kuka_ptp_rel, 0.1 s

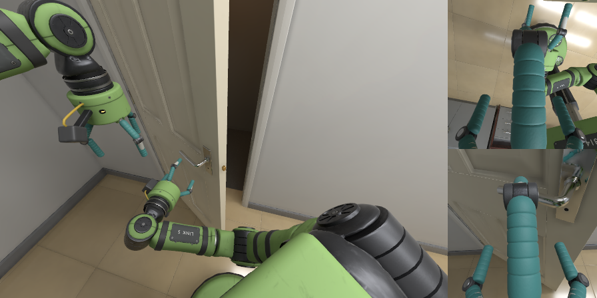R joints 21 -6 -54 100 -68 -105 43, 499 -78 1012, 74 -63 -23, -53 -76 38, 102. L joints 119 14 -95 77 117 -98 64, 477 22 1203, 0 0 -100, 0 -100 0, 102. Torso joints 780. Camera 122 -42 1454, 63 -37 -69, -51 -86 0

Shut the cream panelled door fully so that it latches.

R: PTP_REL {A1 1.10, A2 -0.10, A3 -0.04, A4 -1.10, A5 0.49, A6 -0.58, A7 0.43}
R: GRIP(102.0)
